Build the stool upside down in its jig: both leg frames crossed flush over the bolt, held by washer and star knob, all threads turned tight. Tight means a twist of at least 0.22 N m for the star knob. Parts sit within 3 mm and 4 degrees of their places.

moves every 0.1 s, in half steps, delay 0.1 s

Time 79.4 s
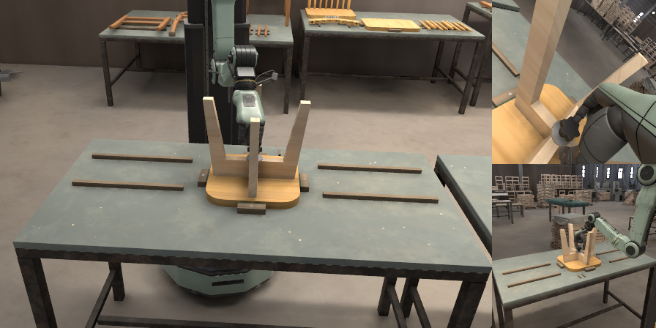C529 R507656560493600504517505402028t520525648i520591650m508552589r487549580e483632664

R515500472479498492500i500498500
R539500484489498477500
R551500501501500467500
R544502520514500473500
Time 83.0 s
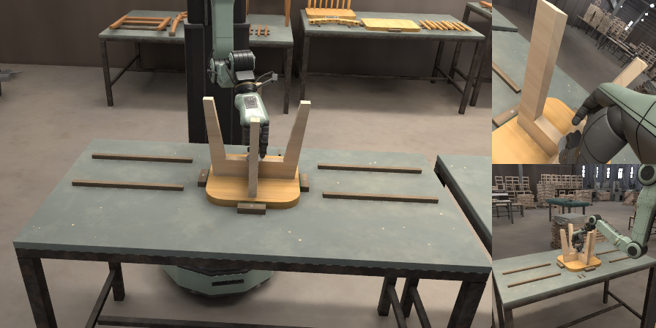C529 R515657559510600501518499402028t519523649i520588650m508552589r487549580e482632666

Rt500501500
Rt499499500
hold
R497500501501500503500
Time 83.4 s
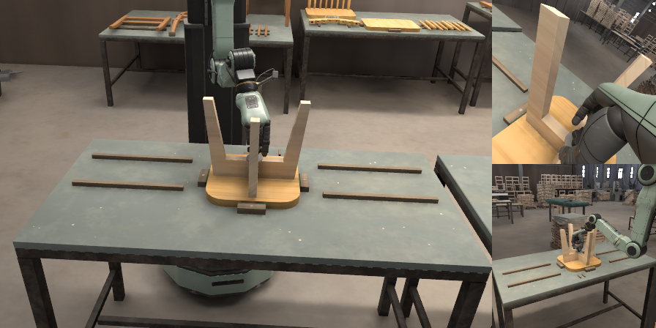C529 R516657561511599505518503402027t520525649i520588650m508552589r487549580e482632665

R479500505504500513500
R458500508506498528500
R451500495497498532500
R454502481486500527500i500494500
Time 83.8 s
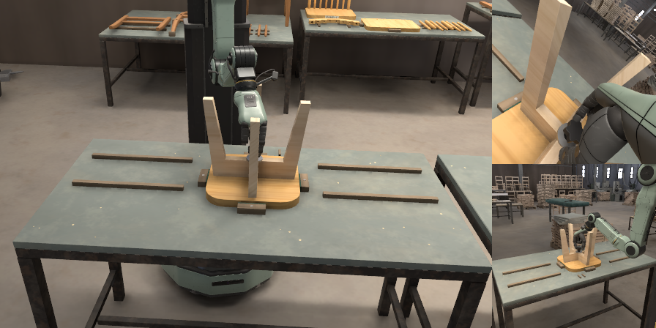C529 R510656562498600506518507402030t520524649i520594650m508552589r487549580e483632664

R481502472479500510500i500494500
R513500471479500492500i500498500
R539500484489500477500
R553500502501500467500
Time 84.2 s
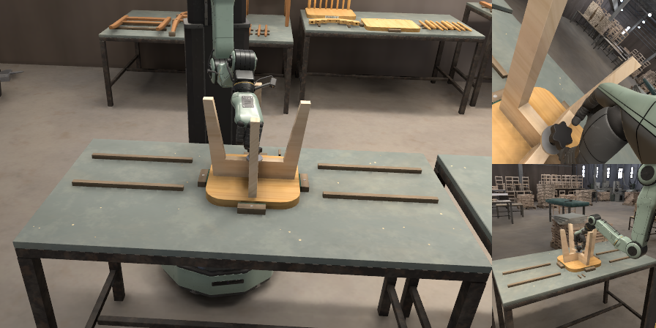C529 R508657556495600494518495402029t517522649i520588650m508552589r487549580e482632666

R544500520514500473500
R522502532522498489500t507510500
R490502529519498507500t503505500
R461500516511500523500t500501500
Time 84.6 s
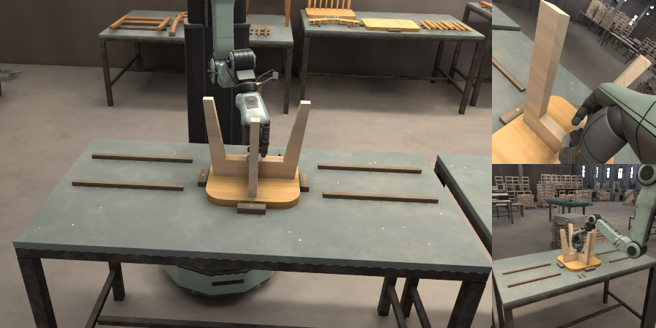C529 R515657561509600504518503402026t520525649i520588650m508552589r487549580e482632665

R450498497498500530500t499499500
R454502481487500529500
R481500470480500512500i500494499
R513500471479498492500i500498500
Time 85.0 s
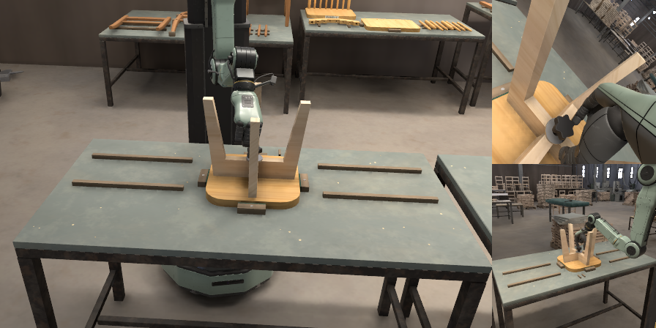C529 R505657559490599500517502402027t520524649i520588650m508552589r487549580e483632664

R539500484489498477500i499500500
R552500504501500467500i500501500
R544500520514500473500
R523502530520500488500t506509500
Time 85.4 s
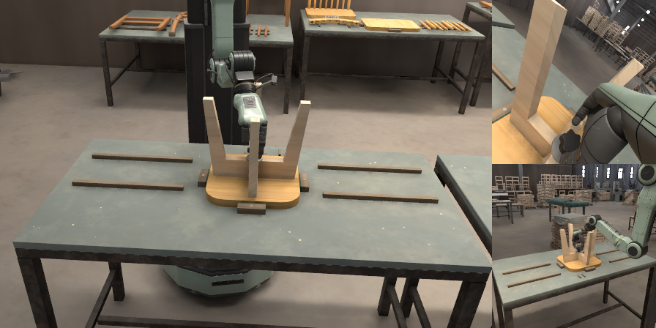C529 R512657557505600495518494402034t515517649i519588650m508552589r487549580e482632667

R490502529519500507500
R460500518512500524500t500501500
R450498497498498530500
R455500479486498527500t499499500i499494500
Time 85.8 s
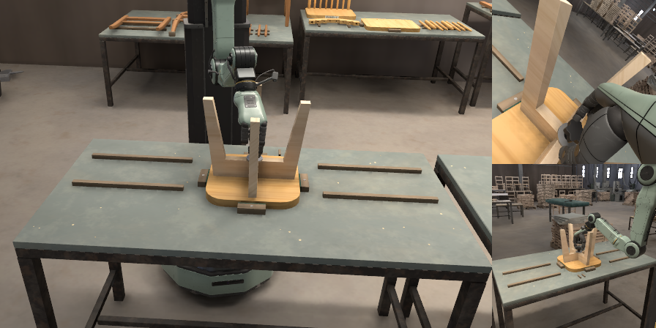C529 R510657562498600506517506402029t520525649i520594650m508552589r487549580e483632664

R481500470481500511500i500493500
R513500471481500493500i500498500
R539500484489500477500
R553500502500500469500
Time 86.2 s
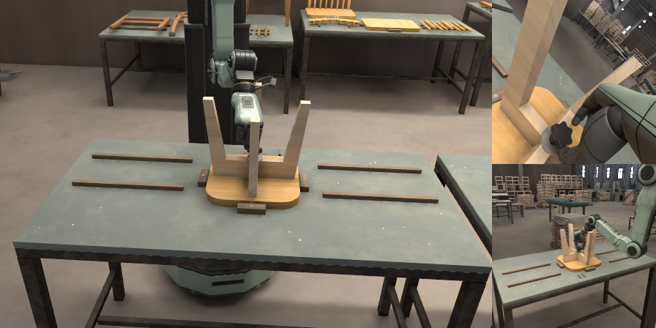C529 R507657556493600495518496402027t519524649i520587650m508552589r487549580e482632666

R544500520512498472500t506505500
R522502532521498486500t508509500
R488502528519500507500
R461498516511500526500t500501500
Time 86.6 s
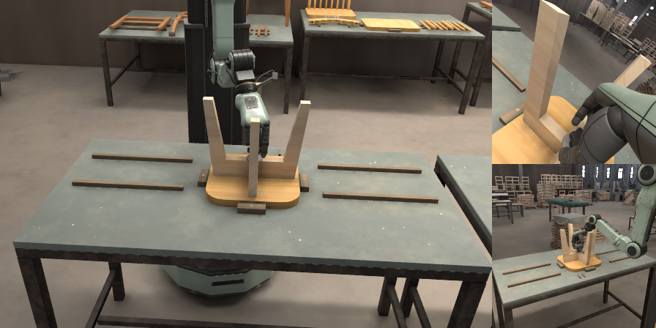C529 R515657561509599504518503402027t520524649i520588650m508552589r487549580e482632666

R450498497497500532500
R452502480487500529500
R478500473481500511500i499493499
R513498471479500492500i500498500
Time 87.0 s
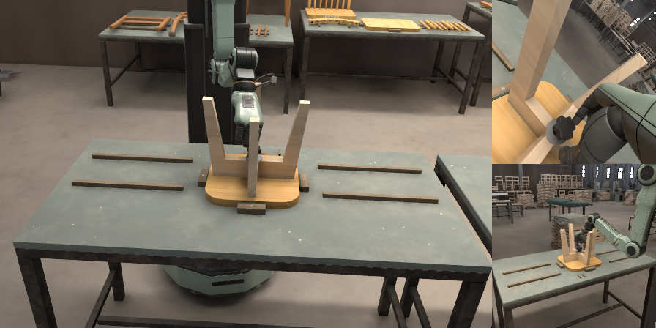C529 R506657560490600502518504402027t520525649i520589650m508552589r487549580e483632664

R539500484489500477500i499500500
R553502502501498467500i500501500
R544502520514500473500t507505500
R526500529520500488500t511508500
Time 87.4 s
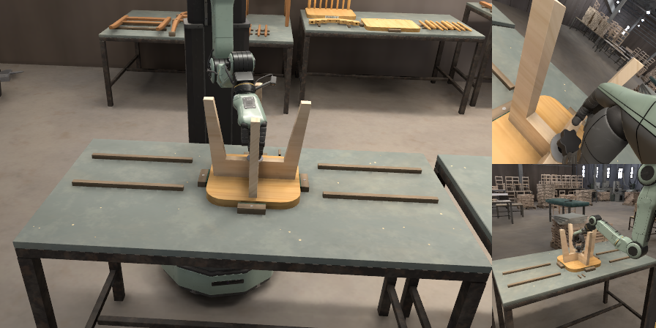C529 R512657556504600495518494402033t510518648i519588650m508552589r487549580e482632667

R495500513508500506500t507507500
R469496495497500519500t501501500
R472484493495498518500t499499500
R490474497496494512500
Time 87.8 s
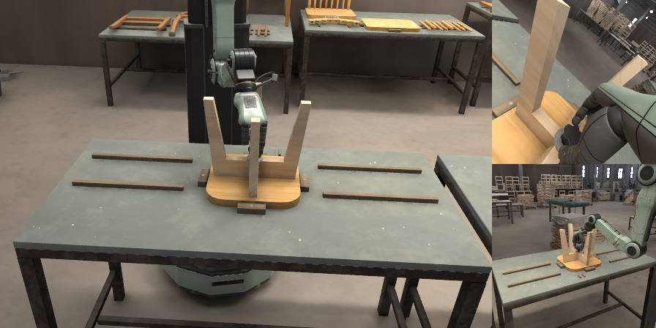C529 R511656559501600501518500402026t521525649i520588650m508552589r487549580e482632665

R503482499495488513500
R506496501495482518500
R505502503496480521500
R503502504494480520500
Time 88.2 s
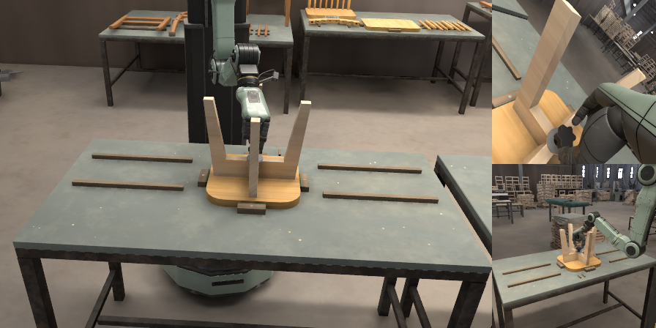C529 R511653559489599497528500404027t520524649i520588650m508552589r487549580e483632664

R501514503495486513500
R502526501499492506500
R502520501
hold
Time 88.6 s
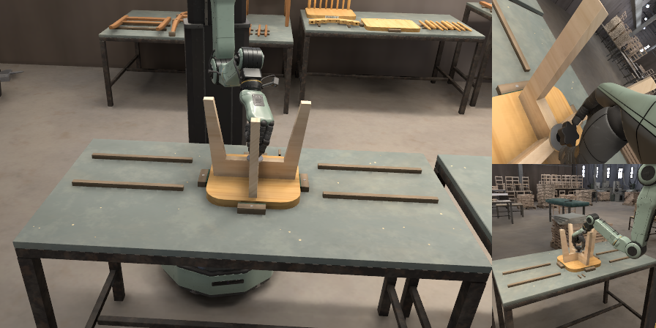C529 R511657559481598493537501407027t520524649i520588650m508552589r487549580e483632665

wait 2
Rt500503500i500497500
Rt499505500i500495500
hold
Rt500504500i500501500
